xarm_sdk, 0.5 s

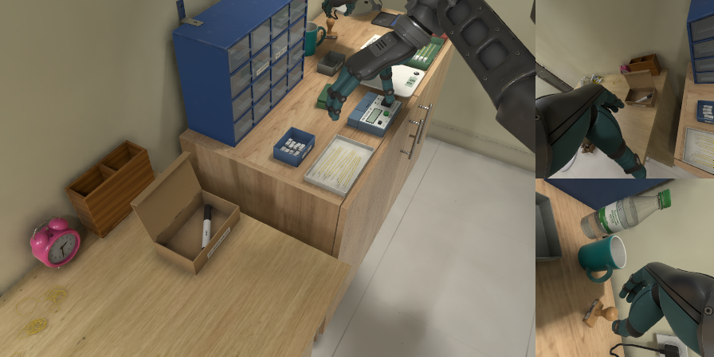R 198 -798 118, -18 -57 -80, 95 -31 0, 40, tips 15 20 124, 24 74 125, 7 74 125, -10 40 66. L 457 -47 315, 0 0 -100, -100 0 0, 96, tips 15 12 123, 21 -106 124, 4 -106 125, -13 -107 122. Base. Camera 778 544 786, -16 -68 -72, -97 24 -1
right.set_servo_cartesian([198.1, -798.3, 118.5, 179.6, 37.1, 71.7])
right.set_gripper_position(351)
right.move_thumb(15.1, 19.5, 124.5)
right.move_index(23.7, 74.0, 125.5)
right.move_middle(6.8, 74.5, 125.2)
right.move_ring(-9.8, 40.3, 65.8)
left.set_servo_cartesian([456.8, -47.4, 315.2, 179.9, 0.0, -90.0])
left.set_gripper_position(850)
left.move_thumb(15.1, 12.0, 123.1)
left.move_index(21.1, -105.7, 124.2)
left.move_middle(4.0, -106.2, 125.3)
left.move_ring(-12.5, -106.9, 121.6)
base.move(0.0, 0.0, 0.0)

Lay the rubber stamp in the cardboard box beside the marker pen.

right.set_servo_cartesian([200.4, -840.2, 64.3, 179.8, 37.1, 75.9])
right.set_gripper_position(336)
right.move_thumb(15.1, 20.5, 124.5)
right.move_index(23.7, 73.0, 125.5)
right.move_middle(5.8, 73.5, 125.2)
right.move_ring(-9.9, 40.8, 65.4)
base.move(0.1, -0.1, 0.0)
